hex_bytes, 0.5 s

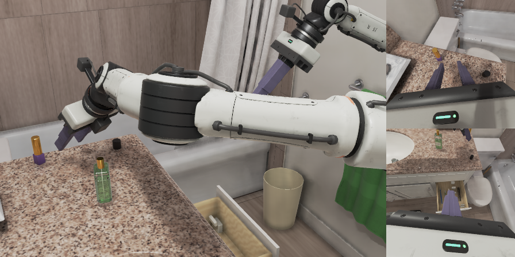R 143 376 897, -60 79 -14, -22 0 98, 0. L -293 464 863, -55 72 42, 61 1 79, 43. Camera 900, 0 45 89, 100 0 0

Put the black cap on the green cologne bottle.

8017FF800800800800FF46CFCAF6B67587278A6AA8
